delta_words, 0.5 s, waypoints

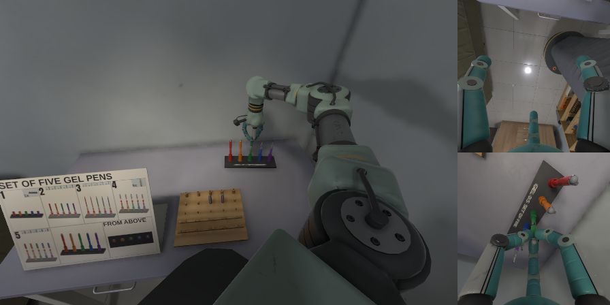R 108 514 663, -1 100 0, 0 0 100, 6, tips 0 -10 146, 9 5 146, -11 6 146. L -426 298 -37, -1 100 0, 71 1 70, 142, tips 0 82 147, 71 -41 147, -71 -41 147. Base. Head -45 42. Camera 668, 0 67 74, 100 0 0

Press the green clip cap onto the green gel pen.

R down 17 cw 1 close 6t500512494i482493489m519490487 L right 0
